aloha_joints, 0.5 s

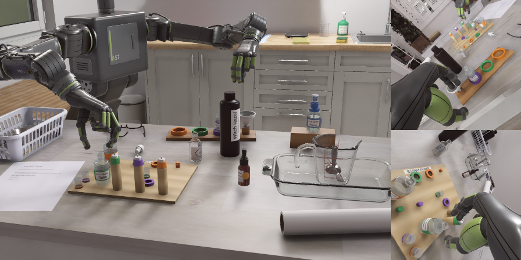R joints 75 76 -67 67 105 -61 -65, 532 -556 118, 23 -25 -94, 72 70 0, 39, tips 15 20 125, 24 75 125, 7 73 125, -10 40 66, -21 39 59. L joints 79 29 -63 72 104 -69 -40, 578 58 166, 5 -20 -98, -23 95 -21, 46, tips 15 -16 124, 24 -77 125, 6 -77 125, -10 -41 66, -21 -39 60. Torso joints 420. Base. Camera 1357 -1278 512, -56 76 -32, 81 58 -3
[1.384, 0.509, -1.093, 1.250, 1.816, -1.198, -0.700, 0.47, 0.015, -0.016, 0.124, 0.024, -0.077, 0.125, 0.006, -0.077, 0.125, -0.010, -0.041, 0.066, -0.021, -0.039, 0.060, 1.307, 1.322, -1.172, 1.176, 1.833, -1.056, -1.132, 0.41, 0.015, 0.020, 0.125, 0.024, 0.075, 0.125, 0.007, 0.073, 0.125, -0.010, 0.040, 0.066, -0.021, 0.039, 0.059, 0.420, 0.000, 0.000, 0.000]

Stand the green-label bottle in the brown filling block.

[1.383, 0.510, -1.093, 1.250, 1.816, -1.198, -0.700, 0.47, 0.015, -0.017, 0.124, 0.024, -0.077, 0.125, 0.007, -0.078, 0.125, -0.010, -0.041, 0.066, -0.021, -0.038, 0.060, 1.243, 1.323, -1.180, 1.188, 1.844, -0.978, -1.153, 0.36, 0.015, 0.022, 0.125, 0.024, 0.071, 0.125, 0.006, 0.072, 0.125, -0.010, 0.040, 0.066, -0.021, 0.039, 0.060, 0.420, 0.000, 0.000, 0.000]
